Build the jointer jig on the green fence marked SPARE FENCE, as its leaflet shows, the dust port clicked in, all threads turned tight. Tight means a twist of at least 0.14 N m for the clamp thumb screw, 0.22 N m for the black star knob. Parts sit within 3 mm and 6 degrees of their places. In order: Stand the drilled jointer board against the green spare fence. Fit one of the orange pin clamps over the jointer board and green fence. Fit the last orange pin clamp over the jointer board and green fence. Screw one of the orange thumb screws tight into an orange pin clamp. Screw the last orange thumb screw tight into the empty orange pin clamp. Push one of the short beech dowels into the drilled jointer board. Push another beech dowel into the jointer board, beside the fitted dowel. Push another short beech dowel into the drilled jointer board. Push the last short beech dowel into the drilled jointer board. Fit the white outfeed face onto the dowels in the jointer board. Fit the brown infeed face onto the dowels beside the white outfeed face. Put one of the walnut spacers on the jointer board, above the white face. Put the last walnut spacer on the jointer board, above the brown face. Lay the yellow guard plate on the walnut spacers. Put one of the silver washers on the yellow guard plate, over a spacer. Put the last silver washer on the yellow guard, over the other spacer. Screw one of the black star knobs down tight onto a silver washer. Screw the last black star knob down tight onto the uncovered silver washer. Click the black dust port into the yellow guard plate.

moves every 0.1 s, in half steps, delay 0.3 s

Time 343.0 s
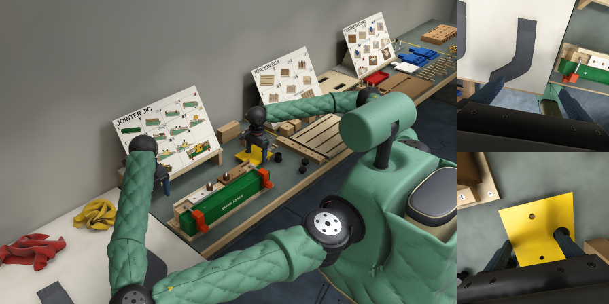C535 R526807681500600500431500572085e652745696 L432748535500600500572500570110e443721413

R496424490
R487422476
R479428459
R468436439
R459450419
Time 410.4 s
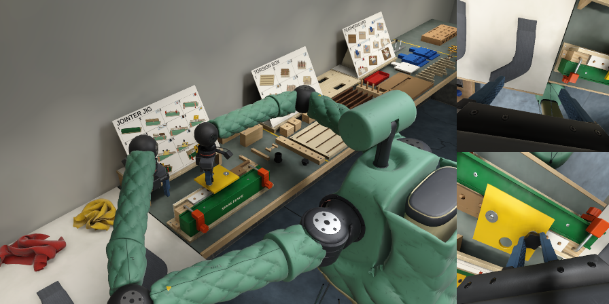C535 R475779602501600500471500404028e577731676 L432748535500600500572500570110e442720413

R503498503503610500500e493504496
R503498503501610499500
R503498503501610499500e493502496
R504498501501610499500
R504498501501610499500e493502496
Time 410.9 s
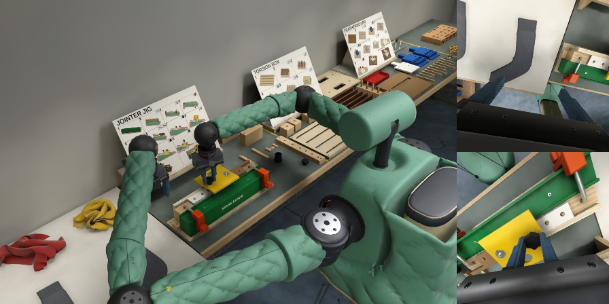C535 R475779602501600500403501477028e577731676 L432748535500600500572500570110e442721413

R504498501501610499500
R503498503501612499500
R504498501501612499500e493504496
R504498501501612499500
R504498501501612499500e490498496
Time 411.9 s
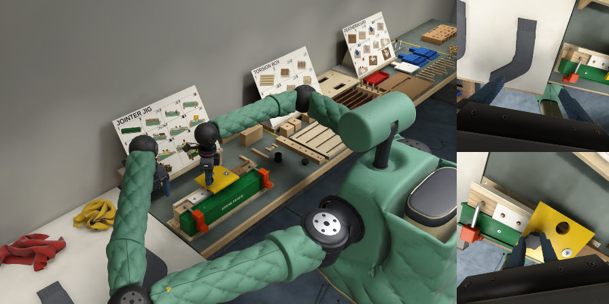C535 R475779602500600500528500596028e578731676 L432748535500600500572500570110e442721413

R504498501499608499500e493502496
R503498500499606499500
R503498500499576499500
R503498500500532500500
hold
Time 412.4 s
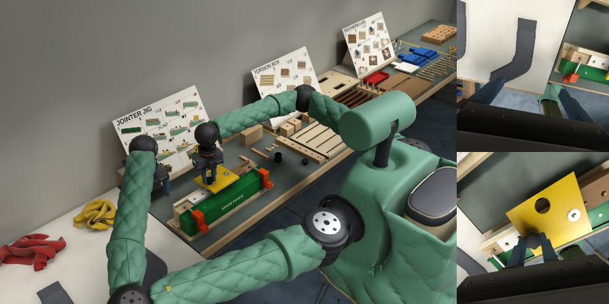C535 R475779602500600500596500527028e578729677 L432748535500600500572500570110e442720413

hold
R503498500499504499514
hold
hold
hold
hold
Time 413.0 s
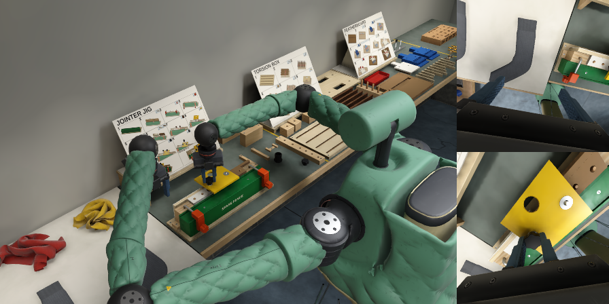C535 R475779602500600500599500515032e578730676 L432748535500600500572500570110e443720413

hold
R503488500
R504476501
R508466503501498501500
R514460506501494501505
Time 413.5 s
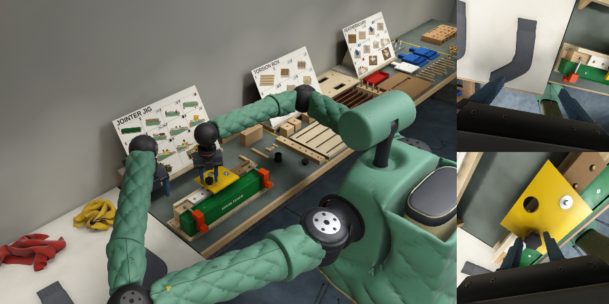C535 R475779603501600500599499514042e578730676 L432748535500600500572500570110e443720413

R527462516500486500500
R545466528500476500500
R568482542500464500500
R583498552500456500500e579508540
R598512561499448499500e593516542 Le497498506
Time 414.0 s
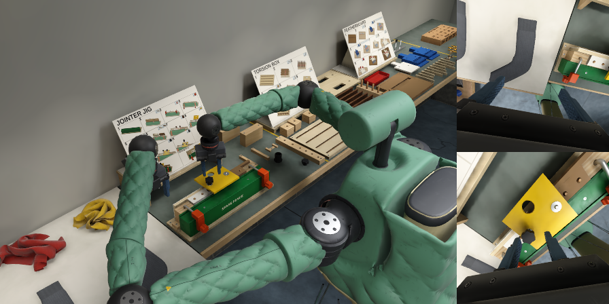C535 R481770606500600500597500524047e583726680 L432748535500600500572500570110e443720413

R605522568499442499500e609524544
R606526567500442500500
R609530567500440500500
R609526569499440499500
R609528569500440497500e626518521
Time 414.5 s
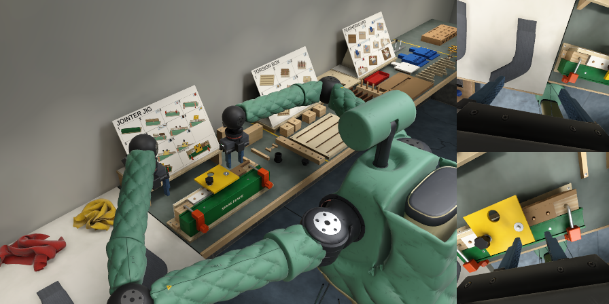C535 R506774623500600500574500567047e612729692 L433748535500600500572500570110e443720412

R607530568501440499500e626516513
R607530568500442500500e630518506 Le494498511
R606530567500442500500e629512499
R607538568500440500500e629518490
R603534567500440500500e624514483
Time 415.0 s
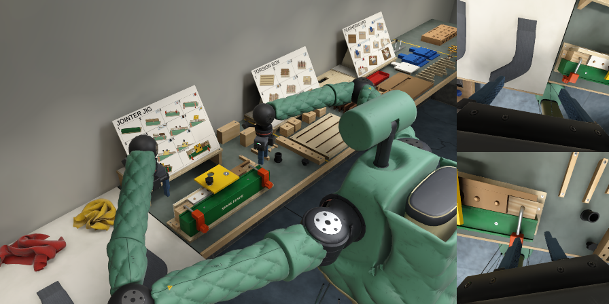C535 R536782642500600500526500597047e649734696 L432747535500600500572500570110e443719412

R605538568501442499500e624510477
R600538564501444499500e617506473
R595536561500446500500e603508468
R583530552500452500500e588504469
R568524542500462500500e568498475
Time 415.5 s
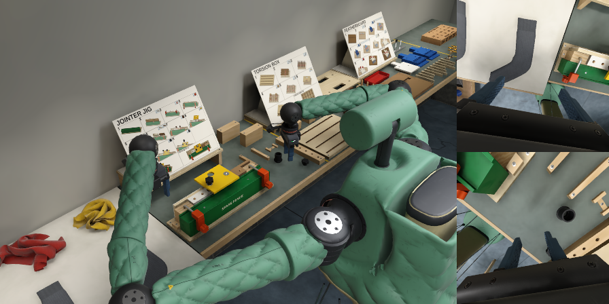C535 R564793660500600500470500596047e686737691 L433748535500600500572500570110e443720412

R547516530500474500500
R530508518501484499500
R516504507501490499500
hold
hold
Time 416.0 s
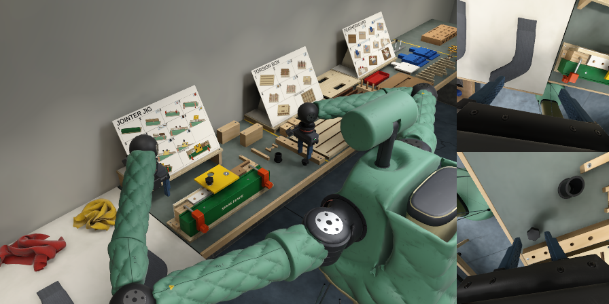C535 R580800671500600500442501581047e705736684 L433747535500600500572500570110e443720413

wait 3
R500498500
hold
R501498499
hold
R501498499
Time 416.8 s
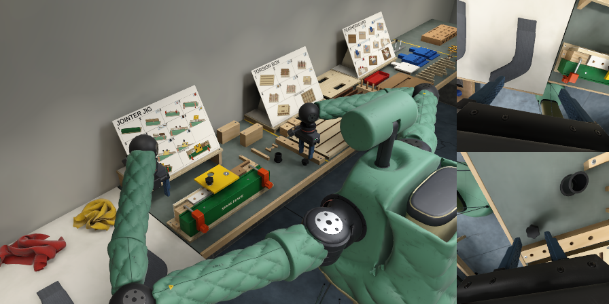C535 R580800671501600500440501580047e705737684 L433748535500600500572500570110e443720413

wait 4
R501504499
R501512499501502501500
R503520500
R503526500
R501528499499500501500
R501526499
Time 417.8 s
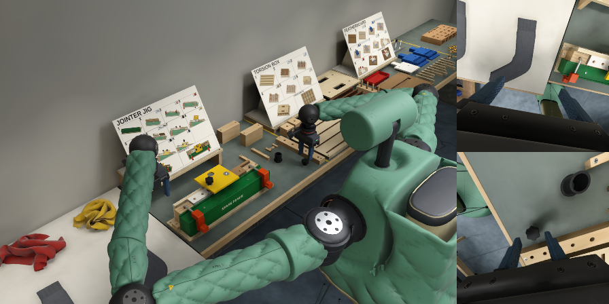C535 R580803671500600500441500581047e705737684 L433748535500600500572500570110e443720413

R503520500
R503512500
hold
hold
R501496499500502500467
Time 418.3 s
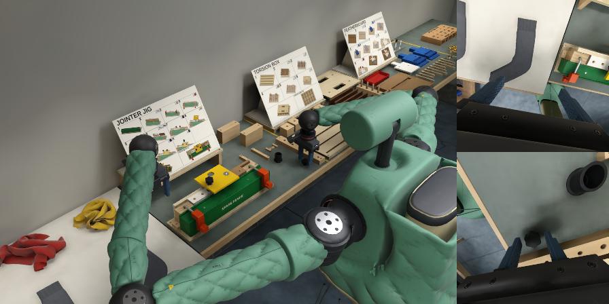C535 R580810671500600500441500581047e705740684 L433748535500600500572500570110e443720413

hold
R501498499
hold
hold
hold
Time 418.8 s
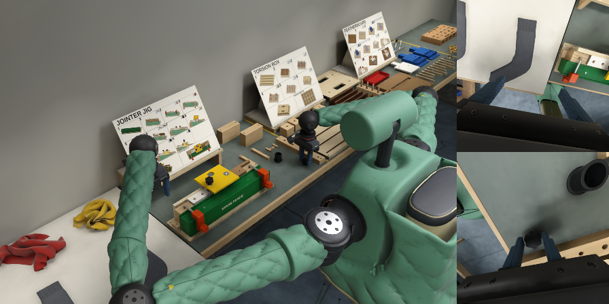C535 R580810671500600500442500581028e705740684 L433748535500600500572500570110e443720413

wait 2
R501490499
R501478499
R503462500
R503448500
R501432499500498500500
R497422497500496500500e487474507
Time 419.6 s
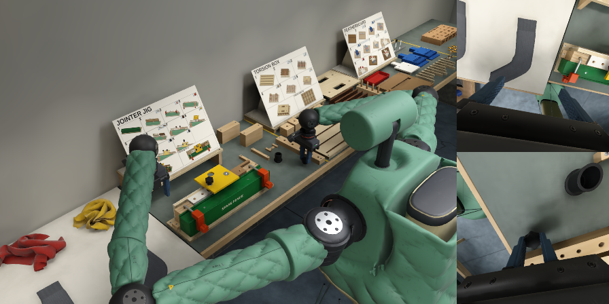C535 R580807671500600500442500581028e705739684 L433748535500600500572500570110e443720413

R486422489500486500500e473476513
R472430480500474500500
R452444469500458500500
R434454459500442500500
R415468446500424500500
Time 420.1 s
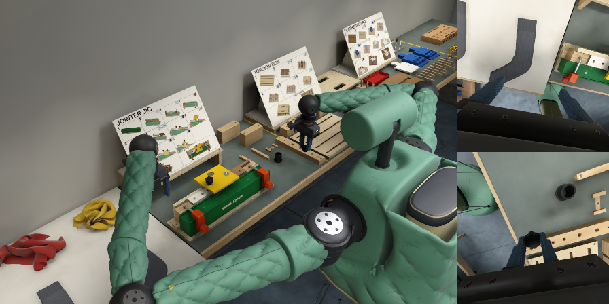C535 R577787669500600500433500574028e702733685 L433747535500600500572500570110e443720413

R404478441500414500500e370494537
R397484436500410500500
R394484433500406503500
R394486433500406503500
R393482435500406503500e356496508
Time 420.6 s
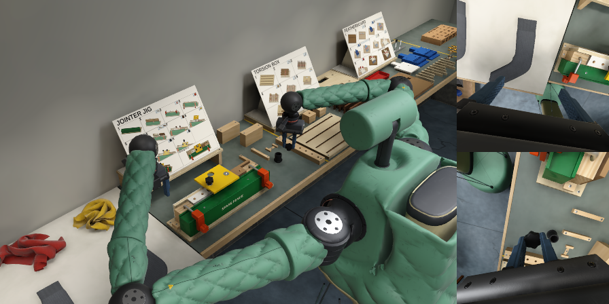C535 R553779655501600500401501513028e672731694 L432748535500600500572500570110e443720412

R394484433500404500500e354492501
R394484433500404500500e357496493
R397484436499406501500e363500484
R397482436500406503500
R404490441500412503500
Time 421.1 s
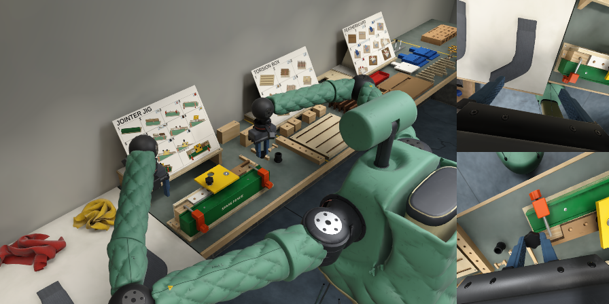C535 R523775637501600500428500430028e634730696 L432748535500600500572500570110e443721413

R412492446500420503500
R426496455499432501500
R445498465499448501500e426500474
R467502479501468501500
R483500489501482501500
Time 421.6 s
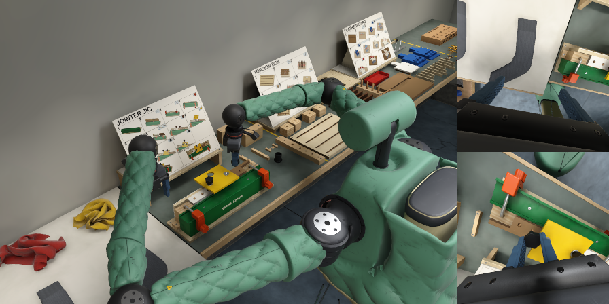C535 R497773621501600499500499400028e603730689 L432748535500600500572500570110e443720413

R494500494499492501500
hold
R503498500
hold
hold
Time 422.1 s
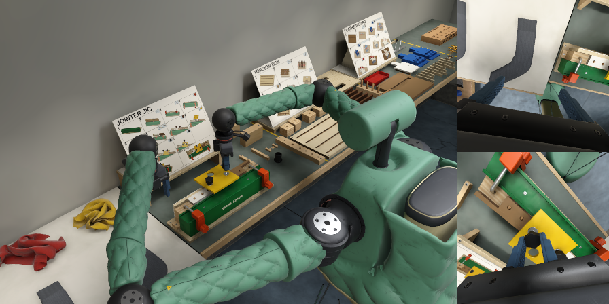C535 R492774618501600500517499401028e597730686 L432748535500600500572500570110e443720413

hold
hold
R504496501
hold
hold
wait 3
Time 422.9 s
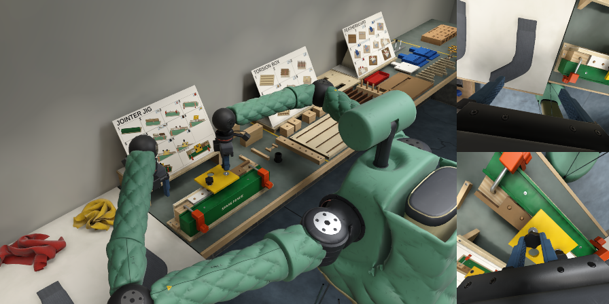C535 R492774618501600499517499401028e597730686 L432748535500600500572500570110e443720413

hold
R504498499
R504500499
R503504500501498501500
R503506500
R503508500
R503510500
R503508500
R503506500
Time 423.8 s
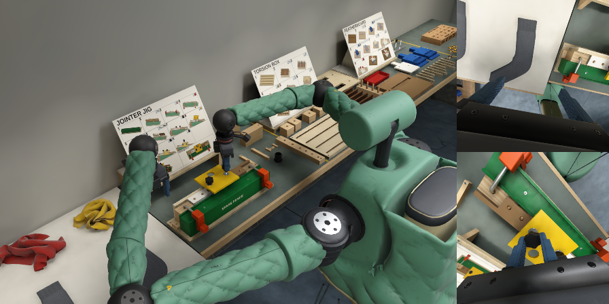C535 R492775618500600500517500402028e597731686 L432748535500600500572500570110e443720413

R503504500
R504502501
hold
hold
R504502501501546499500
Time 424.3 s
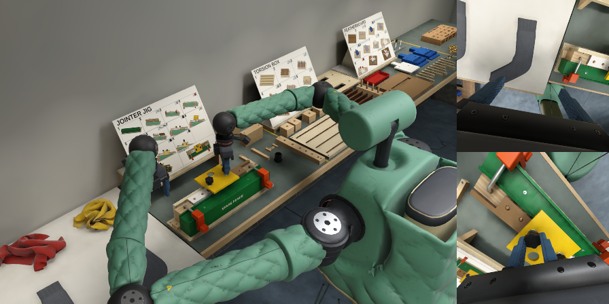C535 R492777618500600500517500402028e597732686 L432748535500600500572500570110e443720413

R504502501501592499500
R504502501500610500500e490502496
R504502501501608499500 Le496502507
R504502501501610499500
R504502501501610499500
R504502501501612499500
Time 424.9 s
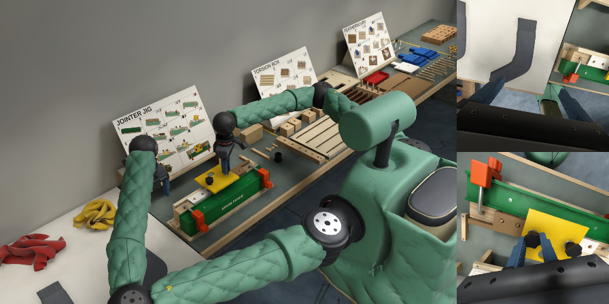C535 R492777618500600500454500411028e597731686 L432748535500600500572500570110e443721413

R504502501501610499500
R504502501501610499500
R504502501501610499500e490506496
R504502501501612499500
R504502501501612499500e490502496
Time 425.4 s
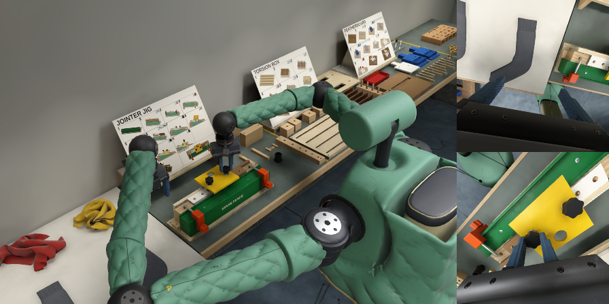C535 R492778618500600500400500493028e597732686 L432748535500600500572500570110e443720413

R504502501501608499500
R506502500501610499500e490502496
R506502500499610499500
R506502500499610499500e496506499
R506502500500610497500
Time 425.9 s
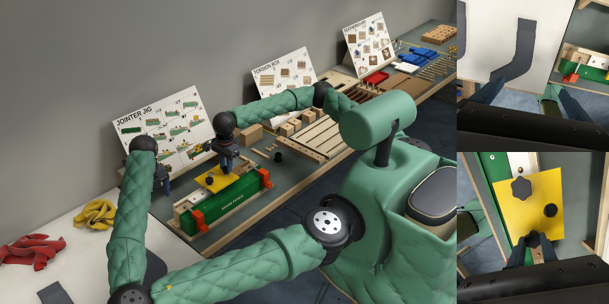C535 R492778618500600500444500583028e597731686 L432748535500600500572500570110e443720413

R506502500500612497500
R506502500500608500500e490504496
R506502500500612500500 Le496502507
R506502500499610499500
R506502500500612500500
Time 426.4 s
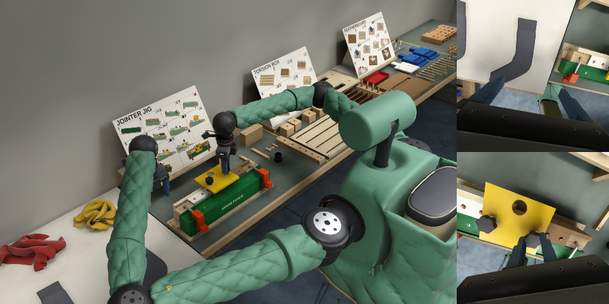C535 R492778618500600500543500590028e597731687 L432748535500600500572500570110e443721413

R506502500500612500500
R504502501499612499500
R504502501500608500500e490502496
R506502500500574500500
R504502501500528500500
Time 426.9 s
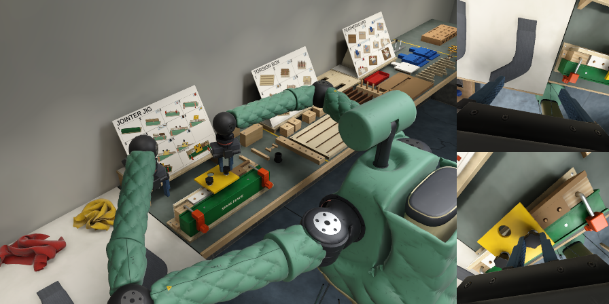C535 R492778618500600500598500519028e598731687 L432748535500600500572500570110e443720413

hold
hold
R506502500500500500514
hold
hold
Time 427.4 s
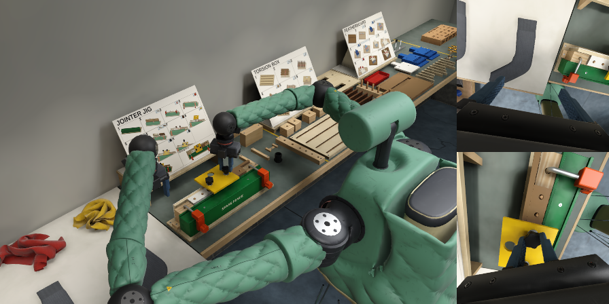C535 R492778618500600500594500466028e598731687 L432748535500600500572500570110e443721413

R503500500
R501496499500484500500
R501496499500442500500
R503498500500406500500
R503498500500390500500e490504496
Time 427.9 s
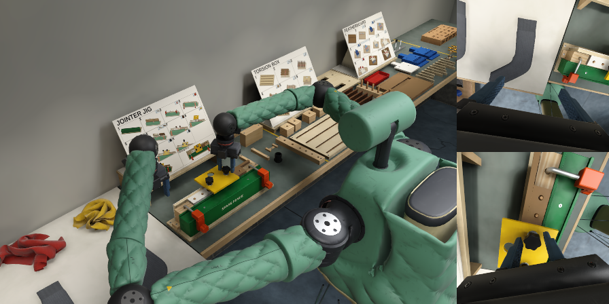C535 R492778618500600500596500471042e598731687 L432748535500600500572500570110e443721413

R503498500500390500500
R503496500500390500500e493504496
R503496500499388499500 Le496494507
R504498499499390499500e490506496
R504502499500392500500
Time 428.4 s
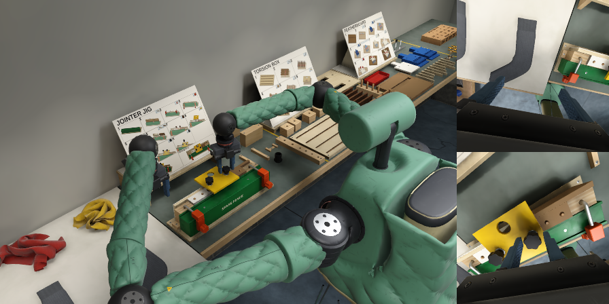C535 R492778618500600500578500563042e597732686 L432748535500600500572500570110e443720413

R503494500499390501500e496498499
R503498500500390500500
R503496500500390500500
R503496500500392500500
R503498500500392500500e490504496
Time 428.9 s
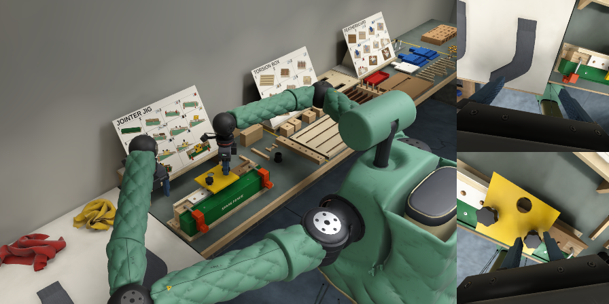C535 R492778618501600500485500599042e597731686 L432748535500600500572500570110e443720413

R503498500500390500500
R503496500500390500500
R503496500499390501500e496502499
R504498499499392501500
R504498501500390500500
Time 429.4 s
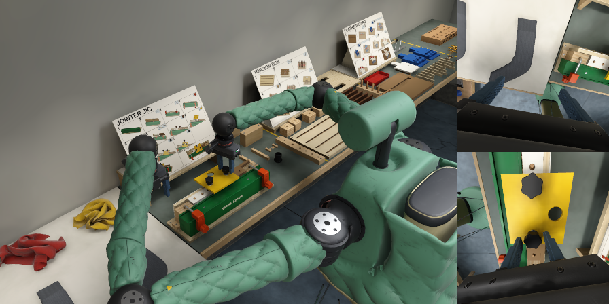C535 R492778618501600500407501537042e597732686 L432748535500600500572500570110e443721413

R503496500500392500500
R503498500500390500500e490500496
R503498500500390500500
R503496500500392500500
R503496500499390501500e494508497
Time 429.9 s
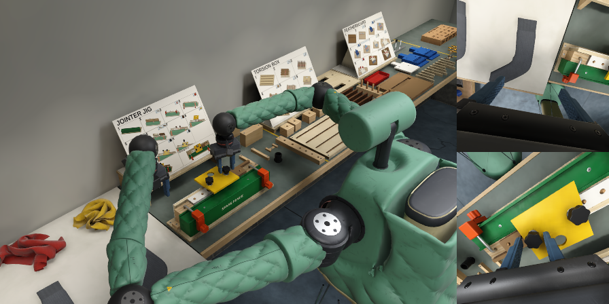C535 R492778618501600500421501439042e597732686 L432748535500600500572500570110e443721413

R503498500499392501500
R504498499500402500500
R504500499500440500500
R501496499500480500472
hold
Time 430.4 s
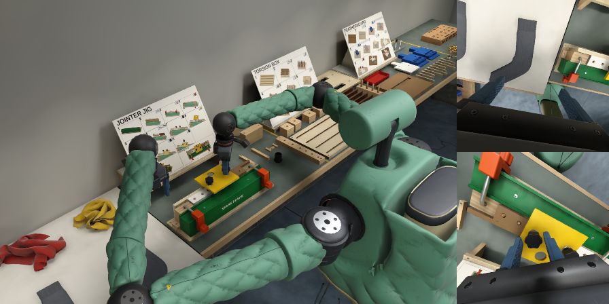C535 R492778618501600501509500400042e597732686 L433748535500600500572500570110e443720412

R503496500
hold
R504496501500512500500e496500499
R504496501500552500500
R503496500500590500500e490500496
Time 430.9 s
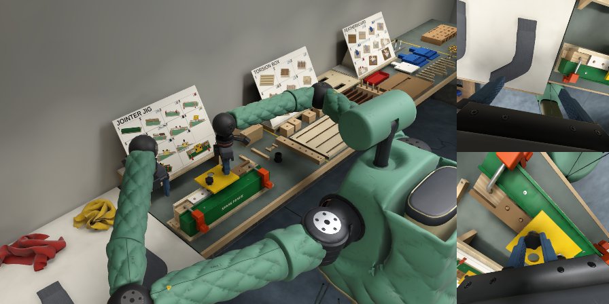C535 R492778618501600500518500402028e597733686 L432748535500600500572500570110e443720413

R503496500501606501500
R504496501501610501500
R504496501500608500500e494504497
R504496501501608499500 Le496500507
R504496501503610500500e490502496
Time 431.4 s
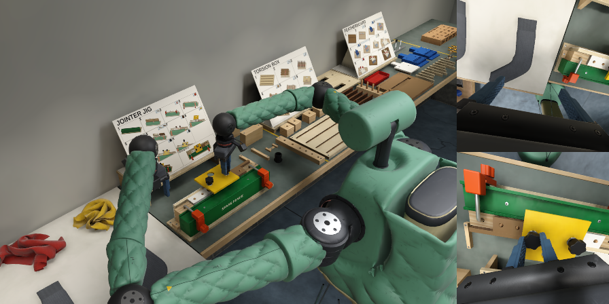C535 R492778618501600500443500418028e597732686 L432748535500600500572500570110e443720413

R504496501503608500500
R504498501501608499500e492500497 Le496498510
R504498501501610499500
R504498501501610499500
R506498503501608499500e490498496
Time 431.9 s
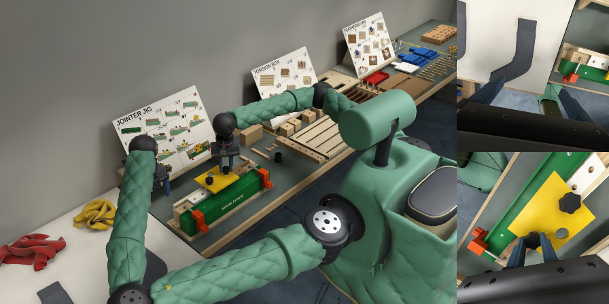C535 R492778618500600499400500506028e597732686 L432748535500600500572500570110e443720412

R506498503501610499500
R506498503501608499500
R507498501500612497500
R506498500500608497500e490502496
R506498500500610497500 Le494504508
